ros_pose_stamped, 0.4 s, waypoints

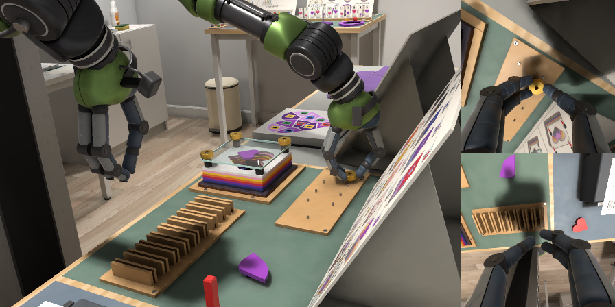R 407 -176 172, 0 0 -100, -1 -100 0, 7, tips 0 -13 145, 12 11 146, -12 11 146. L 591 217 26, -3 -2 -100, 91 42 -4, 15, tips 0 16 144, 12 -16 146, -12 -16 146. Base. Camera 850 -637 414, -48 80 -36, 87 49 -8
right_pose: {position: {x: 0.4066, y: -0.1764, z: 0.1716}, orientation: {x: -1.000, y: 0.004, z: -0.002, w: 0.001}}
right_gripper: {position: 0.0066}
right_thumb: {thumb_x: 0.0000, thumb_y: -0.0125, thumb_z: 0.1454}
right_index: {index_x: 0.0115, index_y: 0.0111, index_z: 0.1462}
right_middle: {middle_x: -0.0115, middle_y: 0.0112, middle_z: 0.1463}
left_pose: {position: {x: 0.5912, y: 0.2169, z: 0.0258}, orientation: {x: -0.539, y: -0.842, z: 0.016, w: 0.009}}
left_gripper: {position: 0.0153}
left_thumb: {thumb_x: 0.0000, thumb_y: 0.0161, thumb_z: 0.1442}
left_index: {index_x: 0.0115, index_y: -0.0165, index_z: 0.1457}
left_middle: {middle_x: -0.0115, middle_y: -0.0161, middle_z: 0.1460}
base: {forward: 0.0000, left: 0.0000, turn_left: 0.000}

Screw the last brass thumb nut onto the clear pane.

right_pose: {position: {x: 0.4067, y: -0.1764, z: 0.1715}, orientation: {x: -1.000, y: 0.004, z: -0.002, w: 0.001}}
right_gripper: {position: 0.0067}
right_thumb: {thumb_x: 0.0000, thumb_y: -0.0123, thumb_z: 0.1451}
right_index: {index_x: 0.0115, index_y: 0.0103, index_z: 0.1462}
right_middle: {middle_x: -0.0115, middle_y: 0.0105, middle_z: 0.1463}
left_pose: {position: {x: 0.5904, y: 0.2162, z: 0.0453}, orientation: {x: -0.402, y: -0.915, z: 0.018, w: 0.006}}
left_gripper: {position: 0.0007}
left_thumb: {thumb_x: 0.0000, thumb_y: 0.0089, thumb_z: 0.1419}
left_index: {index_x: 0.0115, index_y: -0.0098, index_z: 0.1436}
left_middle: {middle_x: -0.0115, middle_y: -0.0099, middle_z: 0.1443}
base: {forward: 0.0001, left: 0.0000, turn_left: 0.000}
